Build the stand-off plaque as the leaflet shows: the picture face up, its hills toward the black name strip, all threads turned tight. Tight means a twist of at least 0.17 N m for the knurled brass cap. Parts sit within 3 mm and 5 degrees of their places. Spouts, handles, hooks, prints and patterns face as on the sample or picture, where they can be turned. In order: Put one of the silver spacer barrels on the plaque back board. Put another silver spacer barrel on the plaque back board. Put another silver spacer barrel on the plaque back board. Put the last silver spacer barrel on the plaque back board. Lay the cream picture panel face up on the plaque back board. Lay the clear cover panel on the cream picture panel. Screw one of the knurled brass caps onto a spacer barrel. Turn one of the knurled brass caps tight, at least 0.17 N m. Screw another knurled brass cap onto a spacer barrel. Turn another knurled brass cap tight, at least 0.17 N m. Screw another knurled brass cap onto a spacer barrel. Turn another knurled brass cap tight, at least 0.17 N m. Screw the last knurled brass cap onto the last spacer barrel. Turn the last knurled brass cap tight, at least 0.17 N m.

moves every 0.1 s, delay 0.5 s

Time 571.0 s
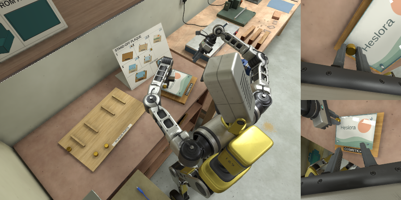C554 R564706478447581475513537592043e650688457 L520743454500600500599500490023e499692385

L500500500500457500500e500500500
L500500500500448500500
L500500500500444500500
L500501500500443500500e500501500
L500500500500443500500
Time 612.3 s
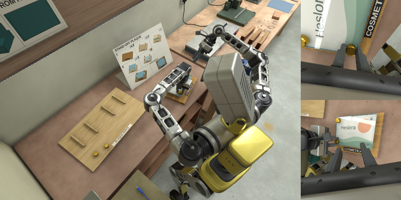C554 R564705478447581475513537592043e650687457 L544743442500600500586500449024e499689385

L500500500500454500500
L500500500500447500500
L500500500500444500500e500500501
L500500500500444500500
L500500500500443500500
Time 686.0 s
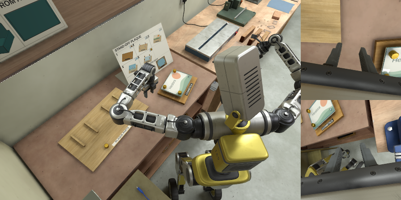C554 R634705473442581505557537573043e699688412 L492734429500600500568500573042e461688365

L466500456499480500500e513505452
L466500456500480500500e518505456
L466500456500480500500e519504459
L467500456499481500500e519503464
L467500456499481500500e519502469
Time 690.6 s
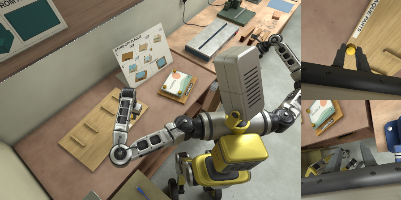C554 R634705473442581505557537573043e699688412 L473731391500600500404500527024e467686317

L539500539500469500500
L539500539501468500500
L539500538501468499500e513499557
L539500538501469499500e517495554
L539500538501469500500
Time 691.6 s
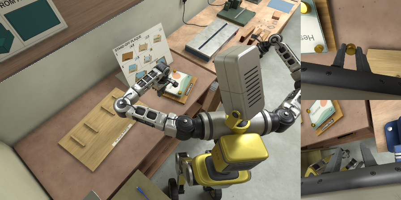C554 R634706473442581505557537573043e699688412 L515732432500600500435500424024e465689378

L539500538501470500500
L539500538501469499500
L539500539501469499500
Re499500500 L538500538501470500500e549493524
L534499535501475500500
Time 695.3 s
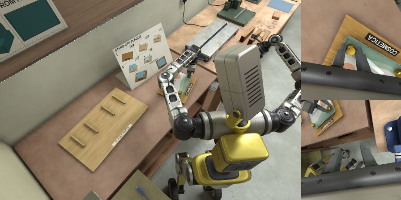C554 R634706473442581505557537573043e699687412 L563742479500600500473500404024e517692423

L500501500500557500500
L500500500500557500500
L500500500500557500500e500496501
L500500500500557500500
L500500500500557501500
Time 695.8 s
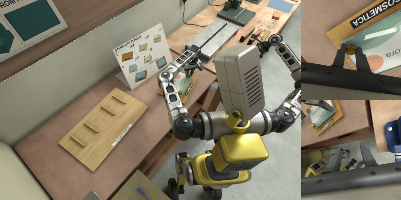C554 R634705473442581505557537573043e699687412 L563743479500600500406500465024e517691423

L500500500500557501500
L500500500500557500500
L500500500500557500500e501499501
L500500500500557500500
L500500500500557500500
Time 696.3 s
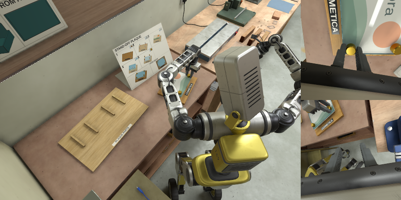C554 R634706473442581505557537573043e699688412 L563743479500600500430500572024e517690423

L500500500500557500500e500497501
L500500500500557500500
L500500500500557500500
L500500500500557500500
L500500500500557500500e501498501
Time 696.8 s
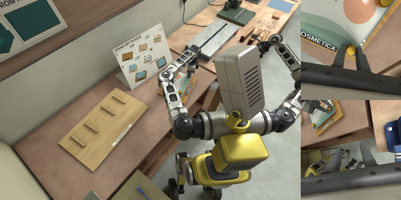C554 R634705473442581505557537573043e699687412 L563743479500600500527500596024e517691423

L500500500500557500500
L500500500500555500500
L500500500500545500500
L500500500500533500500
L500500500500518500500
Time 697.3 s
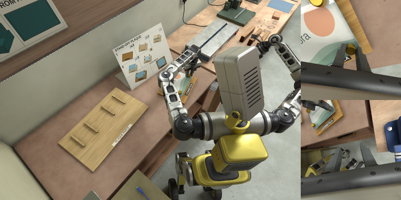C554 R634705473442581505557537573043e699688412 L563743479500600500597500525024e517690423

hold
L500500500500501500500
hold
hold
L500500500500484500511e499496500
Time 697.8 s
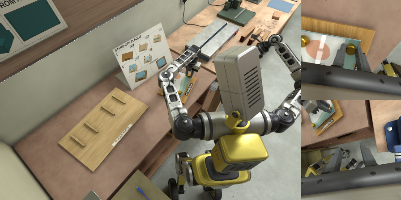C554 R634705473442581505557537573043e699688412 L563743479500600500585500448024e517690423

L500500500500467500500
L500500501500455500500
L500500500500448500500
L500500500500444500500
L500500500500443500500e501499501
L500500500500443500500
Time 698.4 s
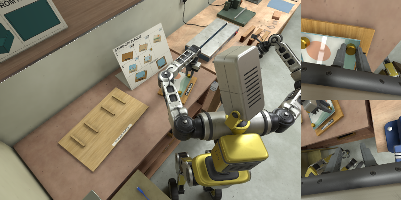C554 R634705473442581505557537573043e699688412 L563743479500600500588500453034e517690423

L500500500500443500500
L500501500500443500500
L500500500500443500500e500498501
L500500500500443500500
L500499500500443500500
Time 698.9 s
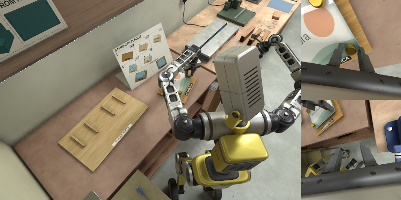C554 R634705473442581505557537573043e699688412 L563743479500600500594500534035e517690423

L500499500500443500500
L500500500500443500500e501498501
L500501500500443500500
L500500500500443500500
L500501500500443500500
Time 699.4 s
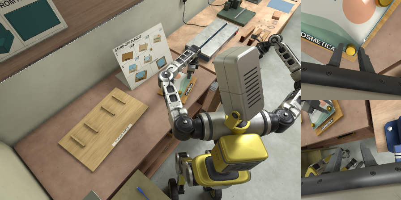C554 R634706473442581505557537573043e699688412 L563743479500600500507500600035e517690423

L500500500500443500500
L500500500500443500500e500498500
L500500500500443500500
L500499500500443500500
L500500499500443500500
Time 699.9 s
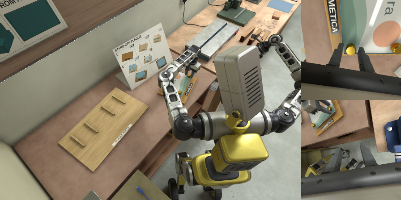C554 R634705473442581505557537573043e699688412 L563743479500600500417500556035e517691423

L500500500500443500500
L500500500500443500500e500499500
L501500500500443500500
L500500500500443500500
L500500500500443500500
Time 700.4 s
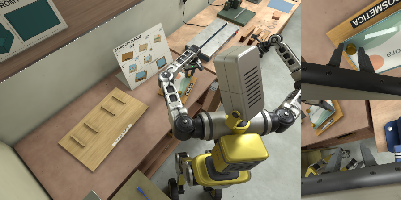C554 R634705473442581505557537573043e699688412 L563743479500600500410500456035e517691423

L500500500501445500500e500499501
L500500500500455500500
L500500500500467500500
L500501500500482500500
hold
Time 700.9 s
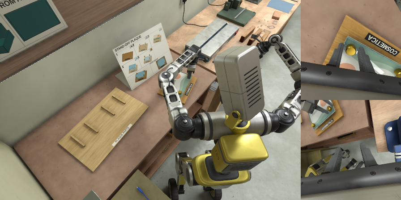C554 R634705473442581505557537573043e699688412 L563743479500600500493500400035e518692423

hold
hold
hold
L500500500500515500487
L500500500500532500500
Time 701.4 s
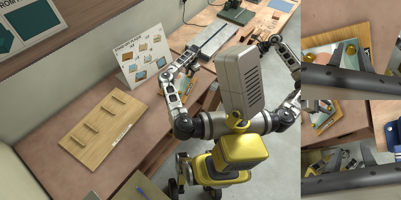C554 R634706473442581505557537573043e699687412 L563743479500600500560500420035e518692423

L500500500500545500500
L500500500500553500500e498497499
L500500500500556500500
L500500500500557500500
L500500500500557500500
L500500501500557500500e499497499
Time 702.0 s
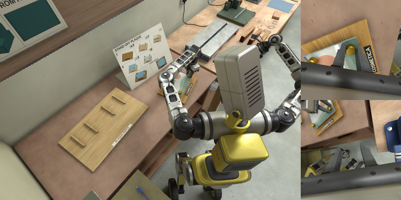C554 R634705473442581505557537573043e699687412 L563743479500600500541500409024e518692423

L500500501500557500500
L500500501500557500500
L500500501500557500500
L500500501500557500500e500497500
L500500501500557500500
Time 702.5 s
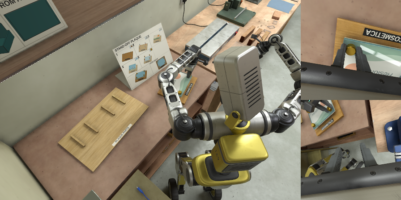C554 R634705473442581505557537573043e699688412 L563743479500600500445500417024e517692423

L500500501500557500500
L500500501500557500500
L501500501500557500500e500497500
L501500501500557500500
L501500501500557500500
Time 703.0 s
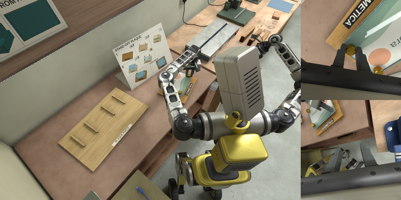C554 R634705473442581505557537573043e699688412 L563743479500600500400500506024e517691423

L501500501500557499500
L501500500500557499500e499498500
L501500500500557500500
L501500500500557500500
L501500500500557500500
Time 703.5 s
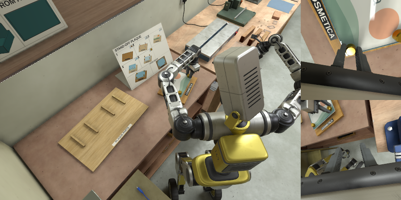C554 R634706473442581505557537573043e699688412 L562743479500600500455500589024e517690423

L501500500500557500500
L501500500500557500500e500497500
L501500500500557500500
L500500500500557500500
L500500500500555500500
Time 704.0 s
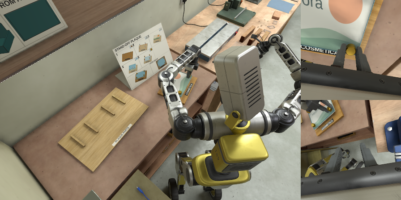C554 R634705473442581505557537573043e699688412 L562743479500600500546500589024e517690423

L500500500500546500500
L500500500500533500500
L500500500499518500500e501497500
hold
hold
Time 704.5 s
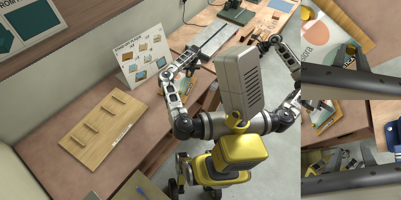C554 R634705473442581505557537573043e699688412 L563743479500600500600500494024e517690423

hold
L500500500500484500511
L500500500500467500500
L500500500500454500500
L500500500500447500500e499498500
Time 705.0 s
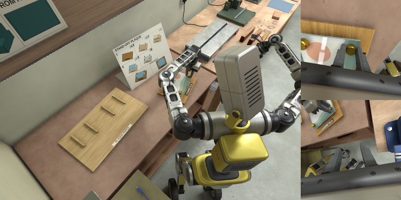C554 R634705473442581505557537573043e699688412 L563743479500600500584500446024e518690423

L500500500500444500500
L500500500500443500500
L500500500500443500500
L500500500500443501500
L500500500500443501500e500497500
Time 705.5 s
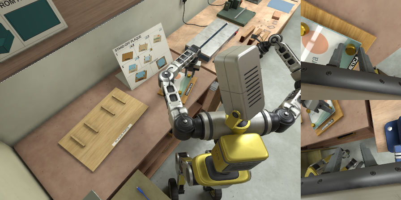C554 R634705473442581505557537573043e699688412 L563743479500600500597500475035e518690423

L500500500500443500500
L499500500500443500500
L500500500500443500500
L500500500500443500500
L500500500500443500500e501499501
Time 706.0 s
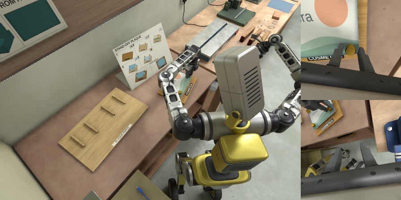C554 R634705473442581505557537573043e699688412 L563743479500600500564500577035e517691423

L500500500500443500500
L500500500500443500500
L500501499500444500500
L500500500500444500500e501499501
L500500500500443500500
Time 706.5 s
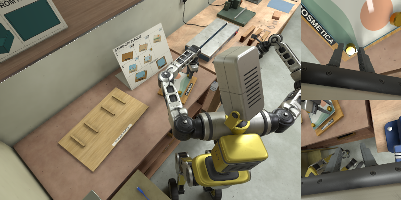C554 R634705473442581505557537573043e699688412 L563743479500600500465500594035e517691423

L500499500500443500500
L500500500500443500500
L500500500500443500500e501499501
L500500500500443500500
L500500500500443500500
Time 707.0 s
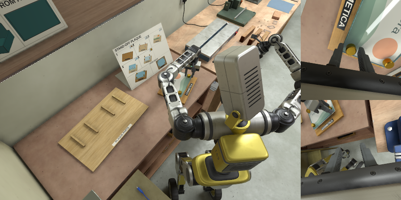C554 R634706473442581505557537573043e699688412 L563743479500600500404500528035e517691423

L500501500500443500500e501500501
L501500500500443500500
L500499500500443500500
L500500500500445500500
L500500500500455500500
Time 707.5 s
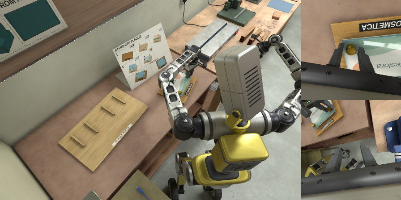C554 R634705473442581505557537573043e699687412 L563743479500600500436500423035e518691423

L500500500500467500500e498498499
L500500500500482500500
hold
hold
hold
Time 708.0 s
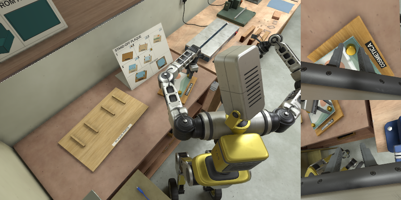C554 R634705473442581505557537573043e699688412 L563743479500600500533500406035e518692423

L500500500501515500488
L500500500501532500500
L500500500500545500500
L500500500500553500497
L500500500500556500500e501497501
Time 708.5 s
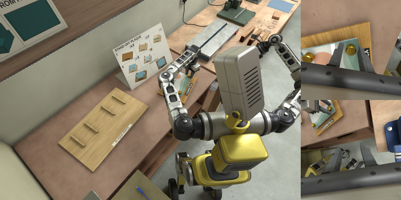C554 R634705473442581505557537573043e699688412 L563743479500600499561499420035e518692423

L500500500500557500500
L500500500500557500500
L500500501500557500500
L500500501500557500500e500496500
L500500501500557500500
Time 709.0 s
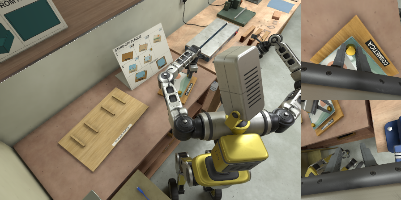C554 R634705473442581505557537573043e699688412 L563743479500600500505500400024e517692423

L500500501500557500500
L500500501500557500500
L500500501500557500500
L500500501500557500500e500496500
L500500501501557500500
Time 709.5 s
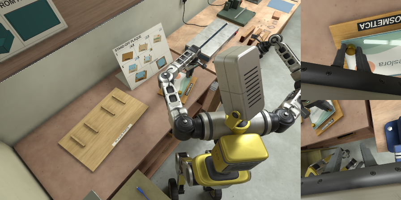C554 R634705473442581505557537573043e699688412 L563743479500600500422500437024e517691423

L501500501500557499500
L501500501500557500500
L501500501500557500500e500499499
L501500501500557500500
L501500500500557499500
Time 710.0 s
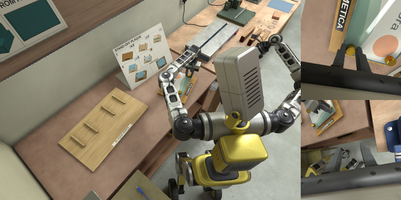C554 R634705473442581505557537573043e698688412 L562743479500600499411500546024e518691423

L501500500500557499500e499498500
L501500500500557500500
L501500500500557500500
L501500500500557500500
L501500500500557500500e500498500
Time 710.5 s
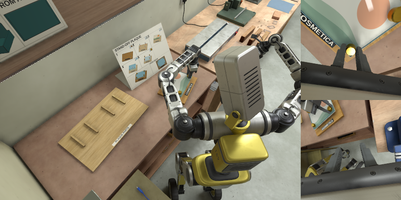C554 R634705473442581505557537573043e699688412 L562743479500600500495500600024e518691423

L501500500500557500500
L500500500500557499500
L500500500500556499500
L500500500500546500500
L500500500500533500500e501497501
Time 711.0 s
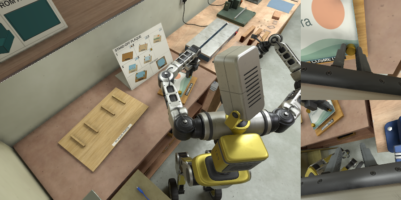C554 R634705473442581505557537573043e699688412 L562743479500600500584500554024e517691423

L500500500500518500500
hold
hold
hold
L500500500500496500511
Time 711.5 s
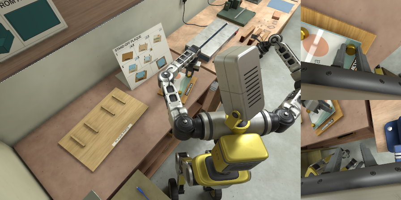C554 R634705473442581505557537573043e699688412 L563743479500600500592500460024e517691423

L500500500500490500500
L500500500500472500500
L500500500500454500500
L500500500500445500500e501500501
L500500500500443500500
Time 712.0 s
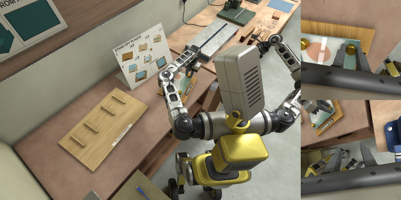C554 R634705473442581505557537573043e699688412 L563743479500600500584500446024e517690423

L500500500500443500500
L500501500500443500500e501499501
L500500500500443500500
L500499500500443500500
L500500500500443500500
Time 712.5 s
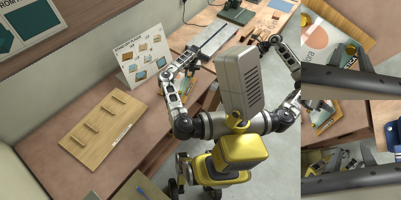C554 R634705473442581505557537573043e699688412 L563743479500600500600500492035e517690423

L500501500500443500500e501499501
L500500500500443500500
L500499500500443500500
L500500500500443500500
L500500500500443500500e500499500
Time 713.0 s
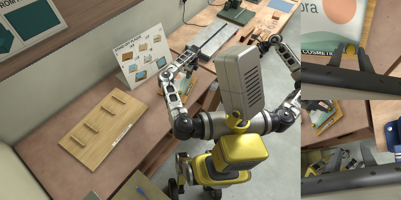C554 R634705473442581505557537573043e699688412 L563743479500600500556500583035e517691423

L500500500500443500500
L500500500500443500500
L500501499500443500500
L500500500500443500500e499499499
L500500500500443500500
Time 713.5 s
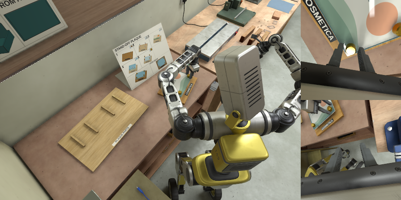C554 R634705473442581505557537573043e699688412 L563743479500600500448500585035e517691423

L500499500500443500500
L500500500500443500500
L500500500500443500500e500500500
L500500500500443500500
L500500500501445500500
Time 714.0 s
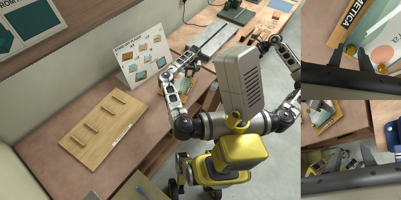C554 R634705473442581505557537573043e699688412 L563743479500600500400500508035e517691423

L500501500500455500500e500501500
L500500500500467500500
L500499500500482500500
L500500500
hold
